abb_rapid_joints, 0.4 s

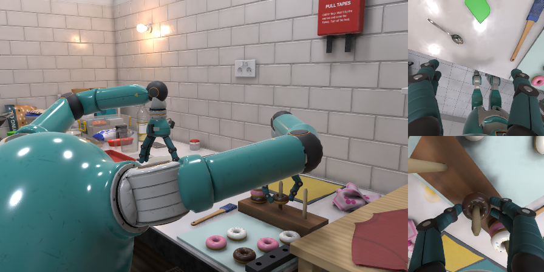R joints 118 62 -76 71 97 -92 -90, 638 -249 849, 1 1 -100, -58 82 0, 47, tips 0 -32 145, 12 32 146, -12 32 147. L joints 131 64 -76 100 -72 97 -24, 509 134 940, 0 0 -100, 0 -100 0, 126, tips 0 75 145, 12 -74 147, -12 -74 147. Torso joints 325. Base. Camera -360 -654 1246, 81 56 -19, 57 -82 -2
T_ROB_R: MoveAbsJ [117.6,62.5,-75.6,70.8,96.7,-92.1,-90.1], vmax, fine, tool0;
T_ROB_R: g_MoveTo 47.4;
T_ROB_R: Set_thumb [0.0,-32.4,145.0];
T_ROB_R: Set_index [11.5,31.8,146.5];
T_ROB_R: Set_middle [-11.5,32.2,146.9];
T_ROB_L: MoveAbsJ [131.2,64.2,-75.5,99.6,-71.7,97.3,-23.9], vmax, fine, tool0;
T_ROB_L: g_MoveTo 126.1;
T_ROB_L: Set_thumb [0.0,75.1,145.4];
T_ROB_L: Set_index [11.5,-74.0,146.6];
T_ROB_L: Set_middle [-11.5,-74.0,146.6];
Set_torso [325.4];
Set_base [0.0,0.0,0.0];

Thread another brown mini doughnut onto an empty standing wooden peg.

T_ROB_R: MoveAbsJ [115.7,62.4,-75.6,71.5,95.9,-90.4,-89.8], vmax, fine, tool0;
T_ROB_R: g_MoveTo 32.8;
T_ROB_R: Set_thumb [0.0,-29.5,144.5];
T_ROB_R: Set_index [11.5,29.6,146.3];
T_ROB_R: Set_middle [-11.5,30.0,146.4];
